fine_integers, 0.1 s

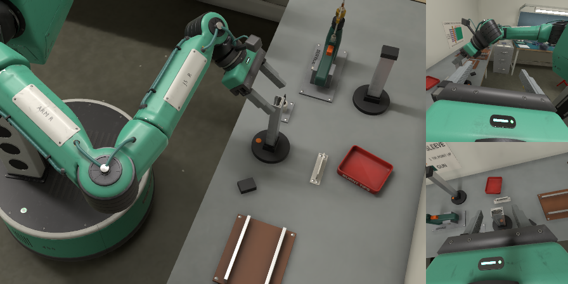R 675 -157 203, 75 -16 -64, -21 -98 -1, 68. L 518 80 287, -15 -99 -7, -98 15 -10, 110. Camera 663 -932 1157, -9 55 -83, 99 17 1
67525,-15655,20341,27549,-2924,12966,6824,51845,8031,28729,10925,-13974,11391,11000

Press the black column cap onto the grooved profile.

67209,-15525,20835,27538,-2934,12971,6824,51850,8034,28727,10921,-13982,11398,11000
